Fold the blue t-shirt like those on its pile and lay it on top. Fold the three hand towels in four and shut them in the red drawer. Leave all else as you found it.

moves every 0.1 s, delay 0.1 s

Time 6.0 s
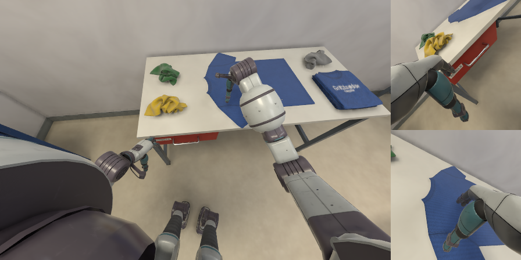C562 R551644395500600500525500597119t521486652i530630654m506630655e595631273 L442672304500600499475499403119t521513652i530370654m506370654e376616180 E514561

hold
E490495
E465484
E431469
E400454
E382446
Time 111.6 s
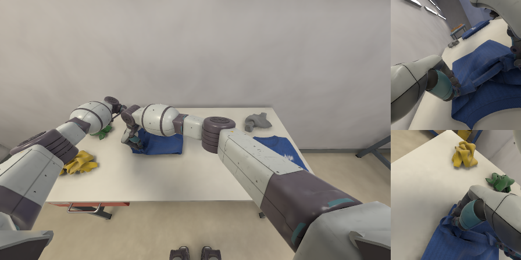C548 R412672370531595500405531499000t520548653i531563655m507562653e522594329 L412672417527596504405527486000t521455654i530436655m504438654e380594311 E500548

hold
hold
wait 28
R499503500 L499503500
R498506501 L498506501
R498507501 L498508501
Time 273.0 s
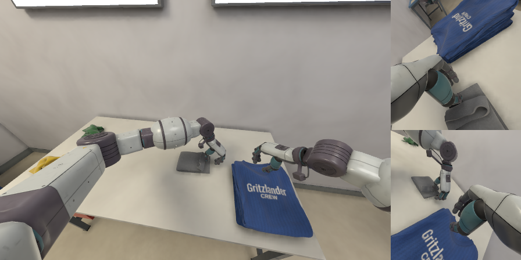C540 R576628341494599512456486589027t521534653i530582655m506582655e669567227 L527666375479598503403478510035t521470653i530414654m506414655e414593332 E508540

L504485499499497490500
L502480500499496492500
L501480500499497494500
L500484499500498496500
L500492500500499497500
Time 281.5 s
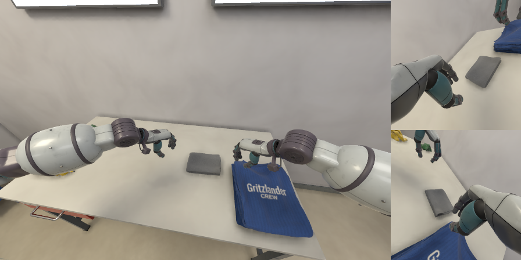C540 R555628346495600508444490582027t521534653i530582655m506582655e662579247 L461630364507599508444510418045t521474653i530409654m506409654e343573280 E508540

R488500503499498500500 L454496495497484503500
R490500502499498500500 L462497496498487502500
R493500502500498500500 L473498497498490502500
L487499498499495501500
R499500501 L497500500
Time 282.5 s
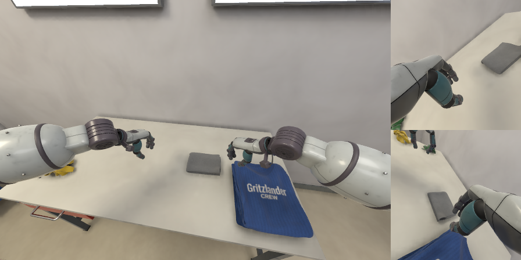C540 R550628348495600507441491580027t521534653i530582655m506582655e659581253 L438628362502600505468505405045t521474653i530409654m506409654e335562267 E508540

E581500
E606500
E612500
E599500
L499500500 E568500
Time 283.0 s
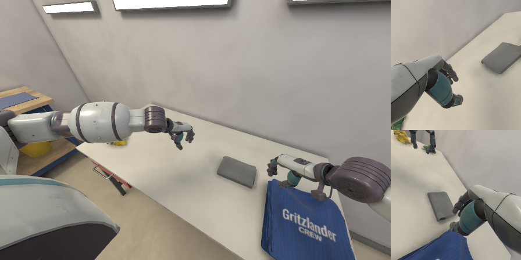C540 R592628319498600509478491597027t521534653i530582655m506582655e655581188 L495628376504600504433505426045t521474653i530409654m506409654e363562330 E531540

hold
L500500500
hold
hold
hold
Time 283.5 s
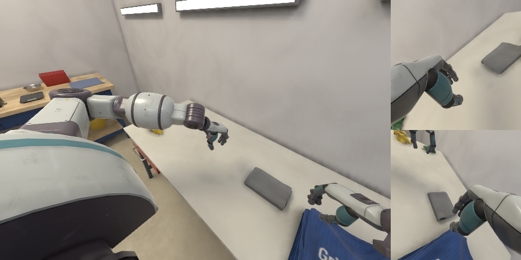C540 R610628295500600509501491600027t521534653i530582655m506582655e640581153 L530628373504600503417505444045t521474653i530409654m506409654e390562359 E545540

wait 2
E488500
E462502
E428503
E397505
E379505
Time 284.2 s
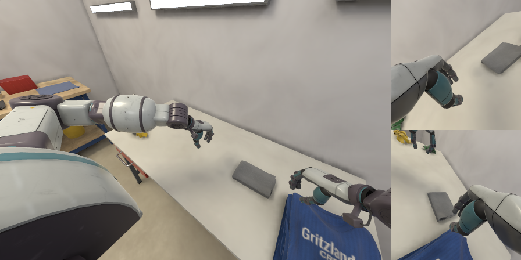C541 R597628314498600509483491598027t521534653i530582655m506582655e652581180 L503628376504600504429505430045t521474653i530409654m506409654e368562337 E534540

E377506
E393505
E424503
hold
hold
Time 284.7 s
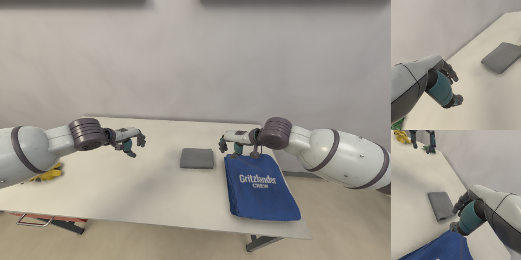C542 R537627353494600506433491574027t521534653i530582655m506582655e656581269 L425627355501600505478505403045t521474653i530409654m506409654e332561250 E502542

hold
hold
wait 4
B500502500
B500504500
B500506500
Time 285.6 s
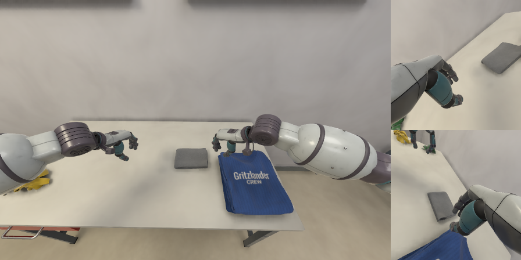C542 R533628354494600506430491571027t521534653i530582655m506582655e654581275 L421627352501600505481505402045t521474653i530409654m506409654e331561244 E500542

B499508500
B499510500
B500511500
B500513500
B499515500
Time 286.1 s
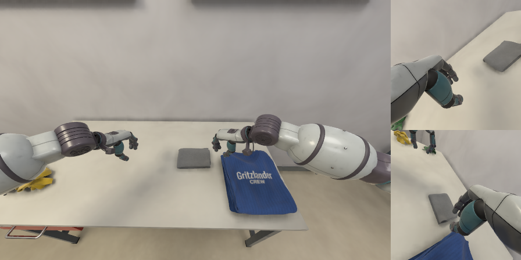C542 R533627354494600506430491571027t521534653i530582655m506582655e654581275 L421627352501600505481505402045t521474653i530409654m506409654e332561244 E500542

B499517500
B499519501
B499521501
B499522500
B499524500
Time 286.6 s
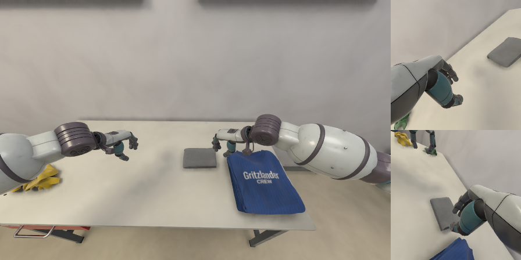C542 R533627354494600506430491571027t521534653i530582655m506582655e654581275 L421627352501600505481505402045t521474653i530409654m506409654e331561244 E500542

B499526500
B499527500
B499528500
B498530501
B498531501
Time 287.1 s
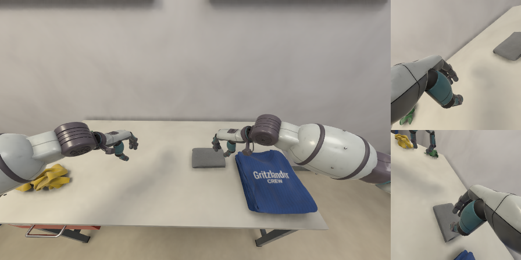C542 R533627354494600506430491571027t521534653i530582655m506582655e654581275 L421627352501600505481505402045t521474653i530409654m506409654e332561244 E500542

B499532500
B499534500
B498535500
B498536500
B498536500
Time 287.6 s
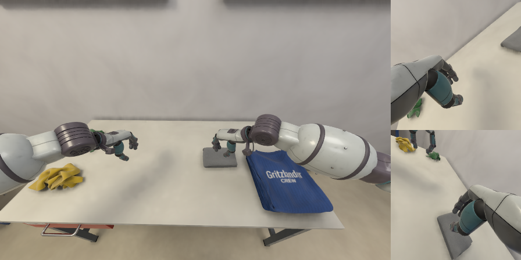C542 R533628354494600506430491571027t521534653i530582655m506582655e654581275 L421627352501600505481505402045t521474653i530409654m506409654e331561244 E500542

B498537501
B499538501
B499539500
B498540500
B498540501
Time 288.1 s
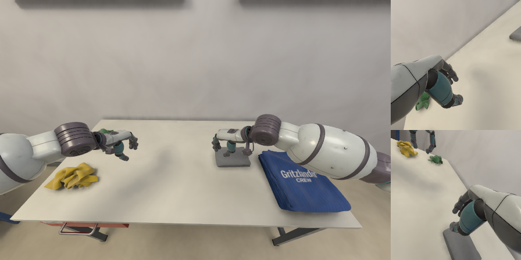C542 R533627354494600506430491571027t521534653i530582655m506582655e654581275 L421627352501600505481505402045t521474653i530409654m506409654e331561244 E500542

B498540501
B498541500
B498541500
B498541500
B498541501
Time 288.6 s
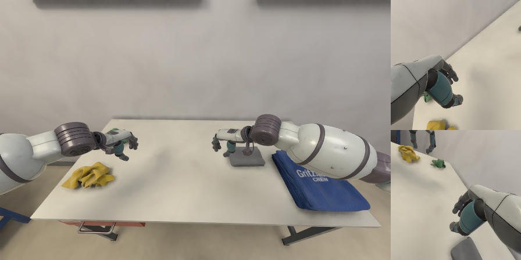C542 R533627354494600506430491571027t521534653i530582655m506582655e654581275 L421627352501600505481505402045t521474653i530409654m506409654e331561244 E500542

B498541501
B498541500
B498540500
B499540500
B499540501
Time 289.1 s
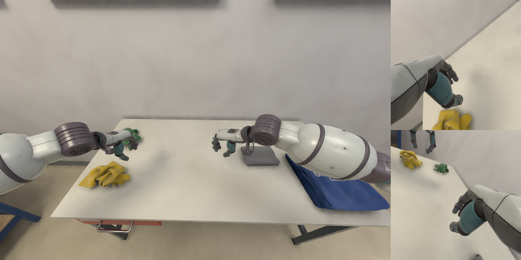C542 R533627354494600506430491571027t521534653i530582655m506582655e654581275 L421627352501600505481505402045t521474653i530409654m506409654e332561244 E500542

B498539500
B498538500
B498538500
B498537501
B498536501
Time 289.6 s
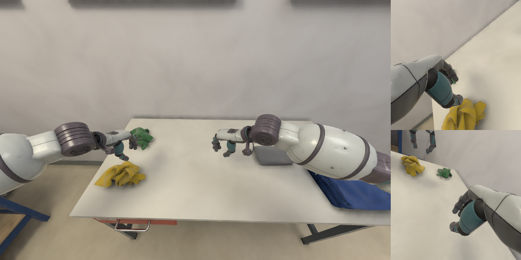C542 R533627354494600506430491571027t521534653i530582655m506582655e654581275 L421627352501600505481505402045t521474653i530409654m506409654e332561244 E500542

B499535500
B499534500
B499533500
B498531501
B498530500
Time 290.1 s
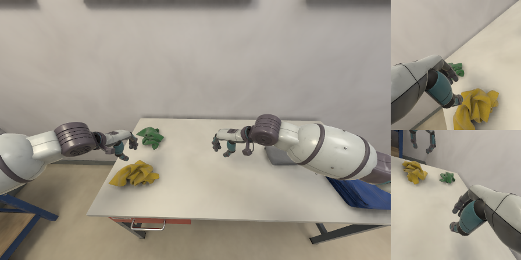C542 R533628354494600506430491571027t521534653i530582655m506582655e654581275 L421627352501600505481505402045t521474653i530409654m506409654e332561244 E500542

B499529500
B499528500
B499526501
B499524501
B499523500
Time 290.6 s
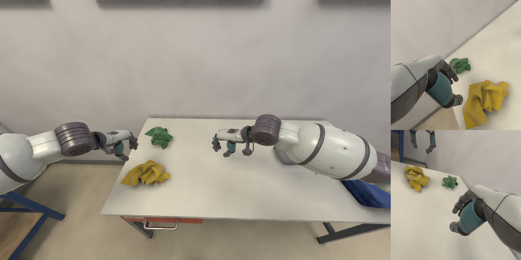C542 R533627354494600506430491571027t521534653i530582655m506582655e654581275 L421627352501600505481505402045t521474653i530409654m506409654e332561244 E500542

B499521500
B499519500
B499518500
B499516500
B499514500
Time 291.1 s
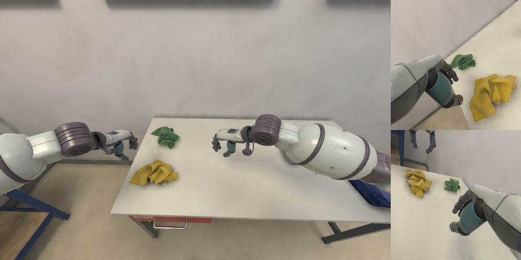C542 R533627354494600506430491571027t521534653i530582655m506582655e654581275 L421627352501600505481505402045t521474653i530409654m506409654e332561244 E500542

B500512500
B500510500
B500508500
B499506500
B499505500
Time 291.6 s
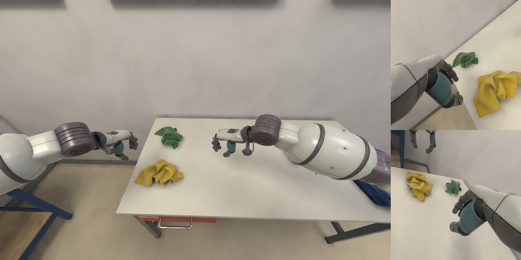C542 R533627354494600506430491571027t521534653i530582655m506582655e654581275 L421627352501600505481505402045t521474653i530409654m506409654e332561244 E500542

hold
hold
hold
hold
L501504499500503500500t500497500i500502500m500502500
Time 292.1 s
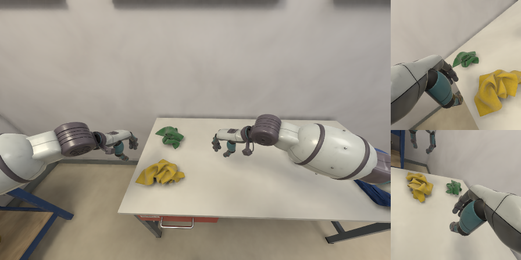C542 R533627354494600506430491571027t521534653i530582655m506582655e654581275 L421627352501600505481505402045t521474653i530409654m506409654e332561244 E500542

L500509497500507500500t500495500i500504500m500504500
L500515496500510500500t500495500
L501519495500513500500t500496500i500504500m500504500
L502521495500514500500t500496500i500503500m500504500
L502521495500514500500i500503500m500504500
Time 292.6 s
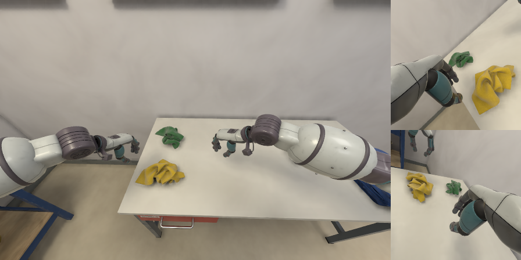C542 R533627354494600506430491571027t521534653i530582655m506582655e654581275 L421633350501600505467505406035t521469653i530414654m506413654e331561242 E500542

L502521495499514500500i500501500m500501500
L502521495499515500500t501489497i500506498m500503499
L502521495500515500500t499500500i500501500m500501500
L501521495500514500500t500497499i500501500
L502521494499514500500t501492498i500505499m500503499
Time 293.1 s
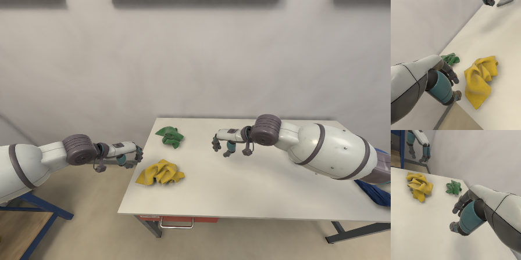C542 R533627354494600506430491571027t521534653i530582655m506582655e654581275 L422645348502600504443504418022t522461652i530419653m506418654e332563242 E500542

L502521495499514500500t500503501i500500501m500500501
L502521495499514500500i500498501
L501521495499514500500t499508502
L501521495500514500500
L502520495500514500500
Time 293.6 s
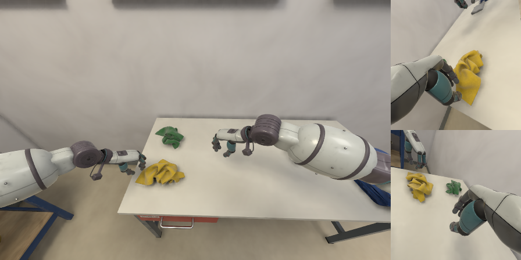C542 R533627354494600506430491571027t521534653i530582655m506582655e654581275 L423656345502600502423503436027t521465653i530418654m506418655e333567245 E500542

L502517496500512500500
L501512497499508501500
L501506498499504501500
hold
hold
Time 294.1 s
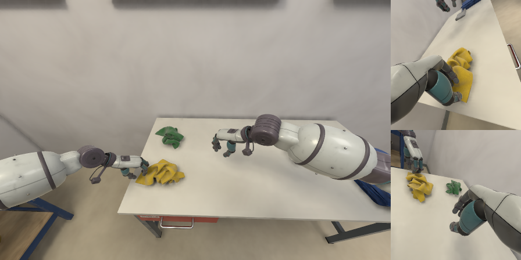C542 R533627354494600506430491571027t521534653i530582655m506582655e654581275 L424664342502600501413502451028t521466653i530417654m506418655e334571248 E500542

hold
L499507500
L498513499
L498515499
L498514500
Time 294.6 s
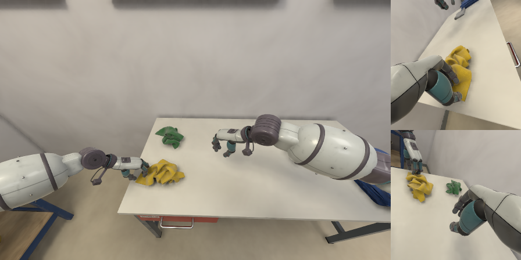C542 R533628354494600506430491571027t521534653i530582655m506582655e654581275 L424667342502600501413502451028t521466653i530417654m506418655e335573248 E500542

L499514500e502503504
L500513499
L501508500
hold
hold
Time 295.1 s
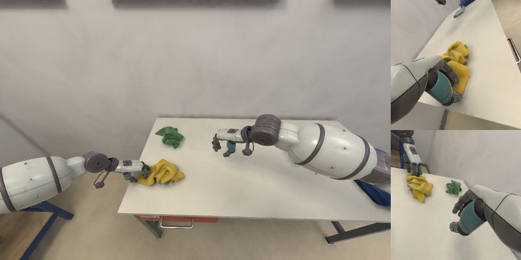C542 R533628354494600506430491571027t521534653i530582655m506582655e654581275 L423673342502600501413502451028t521466653i530418654m506418655e335575249 E500542

Lm500499500
L500502500
L500503500
Lm500499500
L500503500
Lt501500500i500500501
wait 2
L501503501t500498500i500503500m500501500
L502503501t500495500i500507499m500504500
L503503501i500507499
L503503502t500495500i500506500m500504501
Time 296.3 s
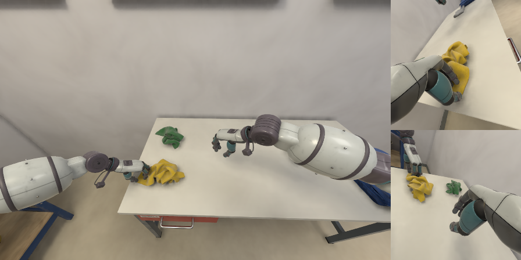C542 R533628354494600506430491571027t521534653i530582655m506582655e654581275 L424673343502600501413502451022t521464653i530422655m506421654e336575250 E500542

L503503502t500495500i500505500m500504501
L503503501i500505500m500504501
Lt500495500i500506500m500505500
Lt500495500i500505500m500505500
Lt500495500i500506500m500505500
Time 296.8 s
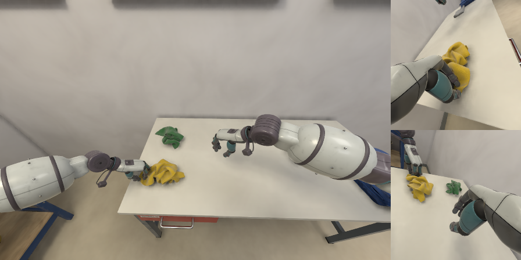C542 R533628354494600506430491571027t521534653i530582655m506582655e654581275 L425673343502600501413502451008t521458653i530430655m506428654e336576251 E500542

Lt500495500i500506500m500505500
Lt501494500i500507499m500505500
Lt501493500m500505500
Lt501497499i500504499m500506500
L499504500t501495499i500504499m500504499
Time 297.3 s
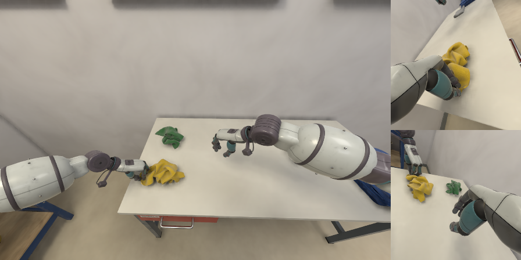C542 R533628354494600506430491571027t521534653i530582655m506582655e654581275 L425673343502600501413502451001t521455655i530435656m506434656e336576251 E500542

Lt502481494i499514495m500506497
Lt503468488i499522491m501509495
Lt505458481i498528487m501513493
hold
hold
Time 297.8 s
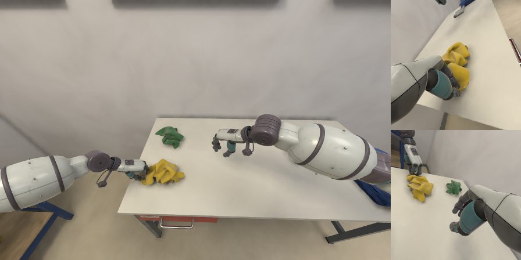C542 R533628354494600506430491571027t521534653i530582655m506582655e654581275 L425673344502600501413502451000t520455654i528436655m505435655e336576251 E500542

hold
L500498499
L501493500
L502485502
L503478502
L503476502501499499500m501507496
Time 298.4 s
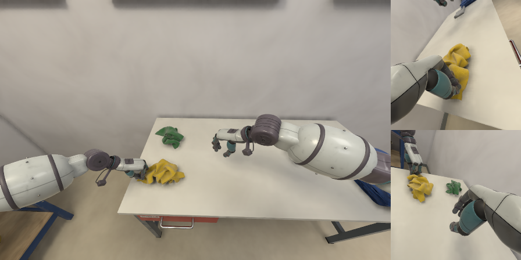C542 R533627354494600506430491571027t521534653i530582655m506582655e654581275 L426670343502600501413502451000t519448653i530440654m506441652e336575250 E500542

L504477503501498498500
L505477503501498498500
L505477504501498498500t503497499i499501499m500496501
L506478504501498498500i499499499
L507479504501497498500t503491498i499503498m500499501
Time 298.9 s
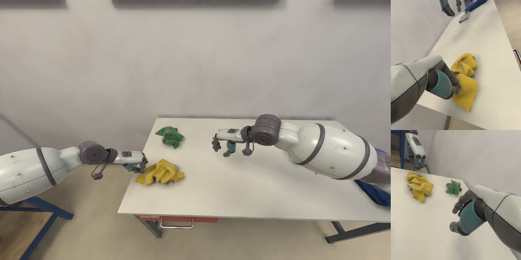C542 R533627354494600506430491571027t521534653i530582655m506582655e654581275 L428657345505600503414506449000t519448653i530439654m506440653e334570249 E500542

L507478504501497498500t505475490i499515493m501506497
L507478504501498498500t504480492i500513494m501505497
L506483503501498498500t502494497i500505498m500500499
L505488502t501498499i500502499m500499501
L503494502t501501500i499500500m500498501
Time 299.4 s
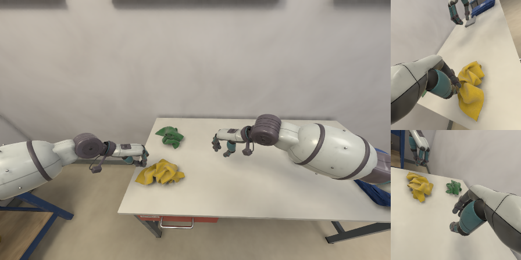C542 R533627354494600506430491571027t521534653i530582655m506582655e654581275 L432645348508600506417509445000t520446652i531436654m506438653e334568248 E500542

L501498501500500499500m500499501
hold
hold
L495508498500501501500i500501500
L490517497499501502500t501505500i500495500m500495500
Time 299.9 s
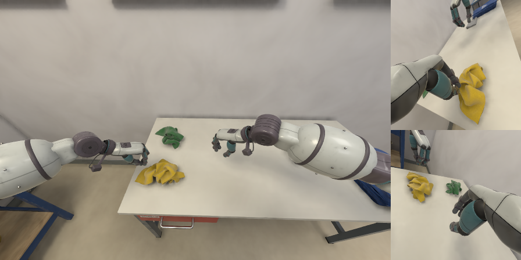C542 R533627354494600506430491571027t521534653i530582655m506582655e654581275 L433644348509599506417511445000t520449652i531435655m506436654e334568248 E500542

L487526495498502503500t500516501i501486501m500487501e500501500
L486532495498504503500t500523501i501479501m500483500
L489537496498504504500t500519500i500482500m500485500
L495537497498503503500t501510500m500488500
L498530499
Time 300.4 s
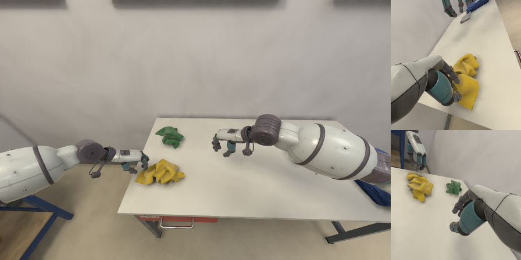C542 R533627354494600506430491571027t521534653i530582655m506582655e654581275 L426658345504600502414505449031t520469653i531416656m506420654e334570249 E500542

L499522500i499499500
L500512500500500501500t500499500
Li499501500
L500500500
Lt500499500
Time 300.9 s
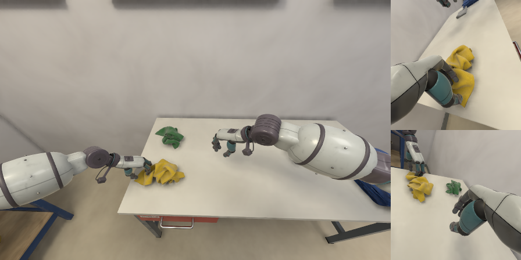C542 R533627354494600506430491571027t521534653i530582655m506582655e654581275 L426668345502600501413503450039t521472653i530412655m506413655e336575251 E500542

Li500501499
L500502500
L500505500
L500508500
L499509500
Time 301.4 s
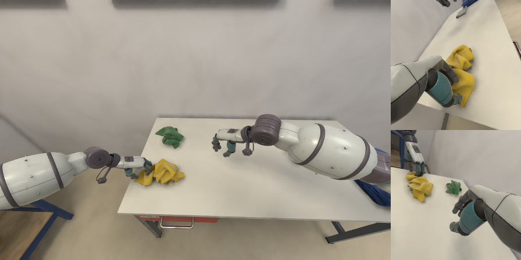C542 R533627354494600506430491571027t521534653i530582655m506582655e654581275 L426669345502600502413503450037t521471653i530414654m506413655e336575251 E500542

L499510500
L500511500i500499501
L500511500
L499510500
hold
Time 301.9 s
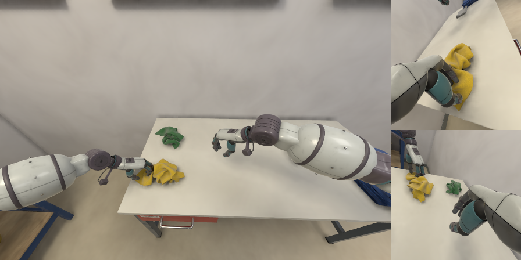C542 R533627354494600506430491571027t521534653i530582655m506582655e654581275 L426672346503600502414504450036t521471653i530416654m506414654e336577252 E500542

Li500496501
Li500496502
hold
L498508499i500495502
L498506499
L499505500i500494501
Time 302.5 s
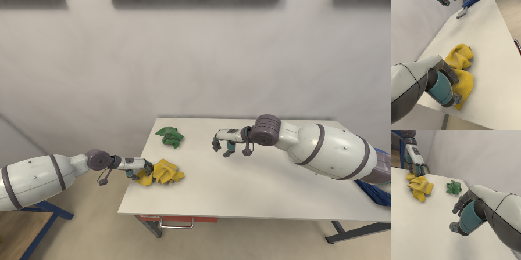C542 R533628354494600506430491571027t521534653i530582655m506582655e654581275 L426671346504600502414505450036t521471653i530415654m506414654e336577251 E500542

hold
hold
L500505500t500499500i500499501m500501500
Lt500495500i500504500m500505500
Li500504500
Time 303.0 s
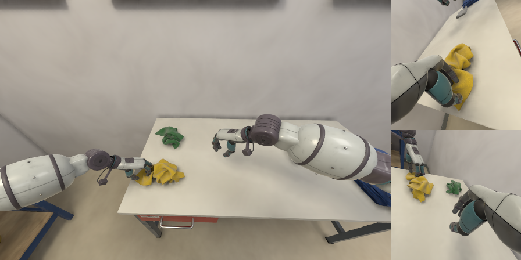C542 R533627354494600506430491571027t521534653i530582655m506582655e654581275 L426671346503600502414504450036t521470653i530415655m506413655e336576251 E500542

Lt500495500i500505500m500505500
Lt500496500i500504500m500505500
Lt500496500i500505500m500505500
Lt500496500i500499500m500506500
Lt500496500m500506500
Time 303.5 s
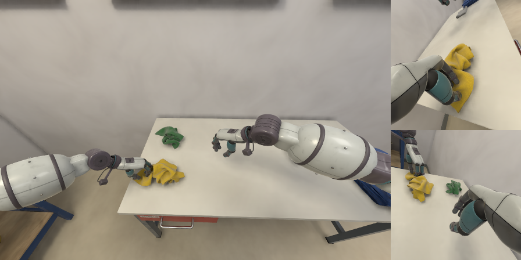C542 R533627354494600506430491571027t521534653i530582655m506582655e654581275 L426671346503600502414504450021t521463653i530421654m506421655e336576251 E500542

L499504500t500496500m500506500
Lt500496500m500506500
Lt500496500m500506500
Lt500496500m500506499
Lt500496500m500507499
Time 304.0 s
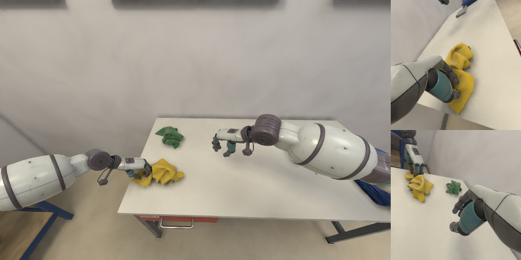C542 R533627354494600506430491571027t521534653i530582655m506582655e654581275 L426671345503600502414503450012t522457653i530421654m506429655e336576251 E500542

Lt500496500m500506499
Lt500496500m500506500
Lt500496500m500506500
Lt500496500
Lt500496500
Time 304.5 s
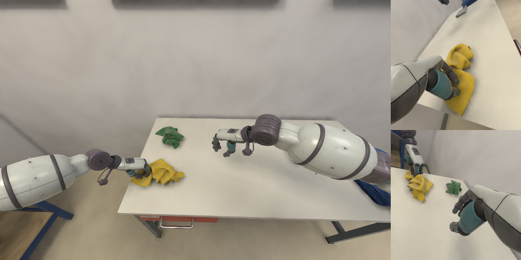C542 R533627354494600506430491571027t521534653i530582655m506582655e654581275 L426672345503600502414503450002t522451653i530421654m505437656e336577251 E500542

Lt499495500
Lt499494500
Lt501488496i500505499m501505497
Lt503476489i500514496m501509495
Lt504467482i499522492m502513492
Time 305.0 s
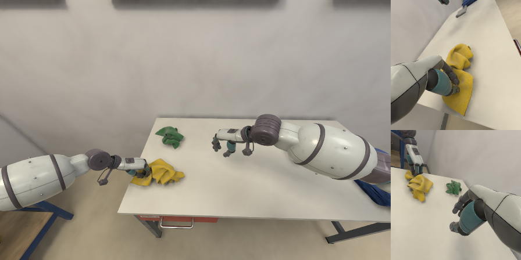C542 R533627354494600506430491571027t521534653i530582655m506582655e654581275 L426672345503600502414503450000t522442652i530423653m506439655e336577251 E500542

Lt503474486i499517494m501511494
Lt503476487
hold
Li500518493
Lm501503498
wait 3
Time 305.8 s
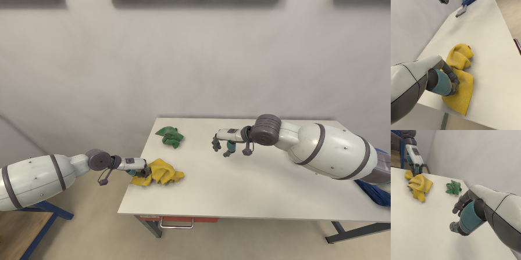C542 R533627354494600506430491571027t521534653i530582655m506582655e654581275 L426672345502600502414503450000t522436649i530425653m506448650e336577251 E500542

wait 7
R495505499500499500500t500498500i500502500m500503500 L500497500t503481489i499516494m501501499
R489511497500497500500t500494500i500506500m500506500 L500492500t501500498i500506498m499490502
R483517496501495501500t500492500i500508500m500509500 L500487500t500520503i500493501m499472505
R479521495501494501500m500506500 L500483500t498537505i500488502m498469506
R477523493501493501500 L499481500500498500500t498532504m500478503
